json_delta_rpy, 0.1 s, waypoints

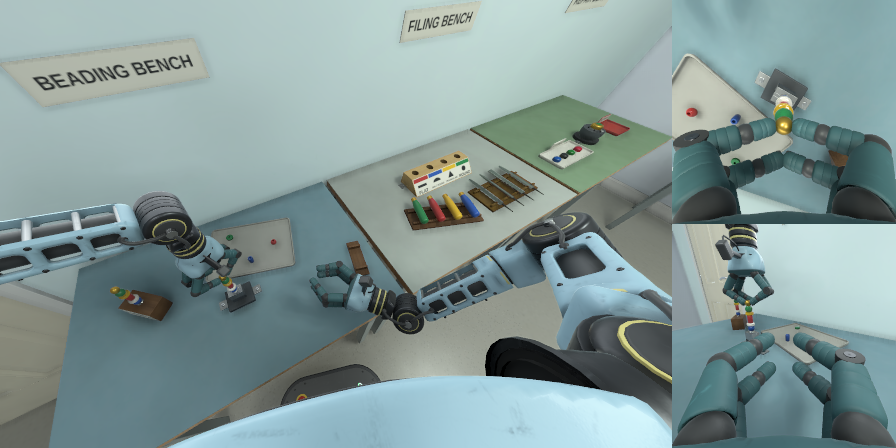R 360 -23 97, 56 83 0, 83 -56 -1, 18, tips 19 -17 132, 19 17 131, -19 17 131, -19 -17 131. L 408 209 117, -1 0 -100, -71 70 0, 11, tips 19 13 109, 19 -14 109, -19 -6 108, -19 6 108. Base. Camera 126 -16 620, 59 -13 -79, -21 -98 0

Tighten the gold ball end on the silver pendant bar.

{"right": {"position": {"x": -0.3, "y": 0.2, "z": 0.2}, "grip": 0.18, "thumb": {"thumb_x": 0.0, "thumb_y": -0.6, "thumb_z": 0.0}, "index": {"index_x": 0.0, "index_y": 0.2, "index_z": 0.9}, "middle": {"middle_x": 0.0, "middle_y": 1.0, "middle_z": 0.1}, "ring": {"ring_x": 0.0, "ring_y": -1.0, "ring_z": 0.1}}, "left": {"position": {"x": 2.2, "y": -1.9, "z": -0.2}, "rotation": {"roll": -0.1, "pitch": -0.5, "yaw": -8.5}, "grip": 0.00, "thumb": {"thumb_x": 0.0, "thumb_y": -1.6, "thumb_z": -1.7}, "index": {"index_x": 0.0, "index_y": 4.1, "index_z": -2.1}, "middle": {"middle_x": 0.0, "middle_y": 3.5, "middle_z": -2.1}, "ring": {"ring_x": 0.0, "ring_y": -2.4, "ring_z": -2.1}}, "base": {"forward": 0.0, "left": -0.1, "turn_left": 0.0}}
